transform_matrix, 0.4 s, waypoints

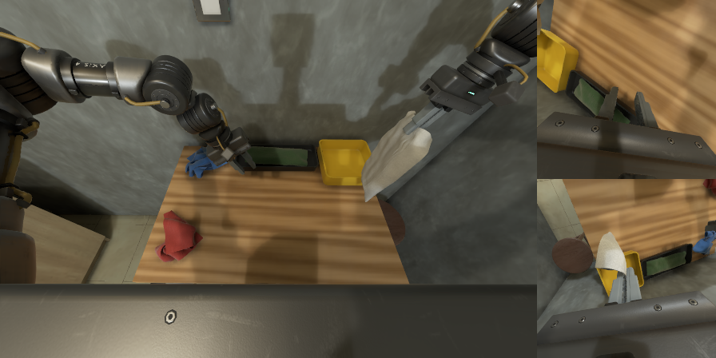R 464 -337 319, 0 30 -96, 2 96 30, 3. L 476 67 160, -1 -43 -90, -24 88 -41, 30. Base. Head 0 55. Camera 122 0 603, 57 0 -82, 0 -100 0
right matrix: -1.000 0.016 -0.002 0.464 0.015 0.955 0.295 -0.337 0.007 0.295 -0.955 0.319; gripper: 0.003
left matrix: -0.970 -0.244 -0.009 0.476 -0.217 0.878 -0.428 0.067 0.112 -0.413 -0.904 0.160; gripper: 0.030
base: 0.000 0.000 0.000
head: 0.001 0.961

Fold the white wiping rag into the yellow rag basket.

right matrix: -0.999 -0.032 -0.006 0.516 -0.032 0.973 0.230 -0.353 -0.002 0.230 -0.973 0.329; gripper: 0.000
left matrix: -0.970 -0.244 -0.009 0.476 -0.216 0.878 -0.428 0.067 0.112 -0.413 -0.904 0.160
